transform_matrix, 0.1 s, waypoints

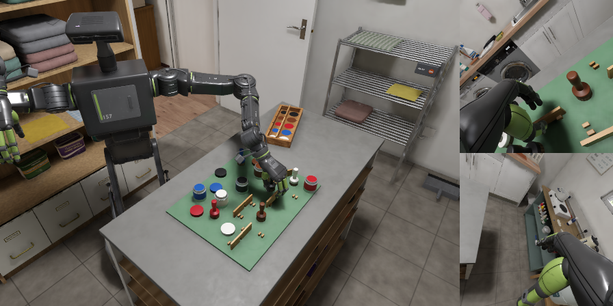R 411 -270 381, 0 0 -100, 100 0 0, 96, tips 15 -12 123, 21 106 124, 4 106 125, -13 107 122, -28 104 102. L 541 487 66, 7 5 -100, -85 -52 -9, 28, tips 15 -25 124, 24 -69 125, 7 -68 125, -10 -40 66, -21 -39 60. Base. Camera 1272 53 908, -74 26 -62, 34 94 0
right matrix: 0.000 1.000 -0.003 0.411 1.000 0.000 0.000 -0.270 0.000 -0.003 -1.000 0.381; gripper: 0.096; thumb: 0.015 -0.012 0.123; index: 0.021 0.106 0.124; middle: 0.004 0.106 0.125; ring: -0.013 0.107 0.122; little: -0.028 0.104 0.102
left matrix: 0.520 -0.851 0.071 0.541 -0.854 -0.518 0.048 0.487 -0.004 -0.086 -0.996 0.066; gripper: 0.028; thumb: 0.015 -0.025 0.124; index: 0.024 -0.069 0.125; middle: 0.007 -0.068 0.125; ring: -0.010 -0.040 0.066; little: -0.021 -0.039 0.060
base: 0.000 0.000 0.000

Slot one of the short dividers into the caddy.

right matrix: 0.000 1.000 -0.002 0.412 1.000 0.000 0.001 -0.270 0.001 -0.002 -1.000 0.381
left matrix: 0.520 -0.852 0.064 0.541 -0.854 -0.518 0.044 0.488 -0.005 -0.078 -0.997 0.062; gripper: 0.027; thumb: 0.015 -0.027 0.124; index: 0.024 -0.066 0.125; middle: 0.007 -0.066 0.125; ring: -0.010 -0.041 0.066
